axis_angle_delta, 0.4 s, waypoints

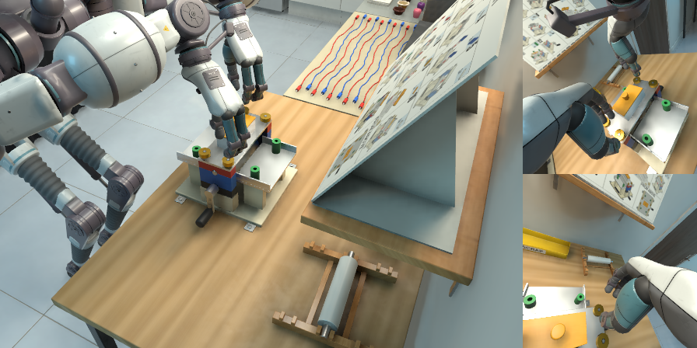R 731 -99 1027, 1 0 -100, 85 -53 0, 42, tips 22 27 153, 34 89 154, 9 89 154. L 667 92 1026, -1 0 -100, -88 47 1, 42, tips 22 -26 153, 34 -89 154, 9 -89 154. Base. Camera 1121 -715 1607, -32 65 -68, 89 45 1

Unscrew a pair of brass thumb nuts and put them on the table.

right position: -0.1 0.2 -3.8; rotation: -0.01 -0.05 1.00 1.0; gripper: 4.0; thumb: 0.0 0.0 0.0; index: 0.0 0.0 0.0; middle: 0.0 -0.2 0.0
left position: 0.0 0.0 -3.8; rotation: -0.38 -0.02 0.92 0.7; gripper: 4.1; thumb: 0.0 -0.1 0.0; index: 0.0 0.0 0.0; middle: 0.0 0.2 0.0
base: 0.0 0.0 0.0
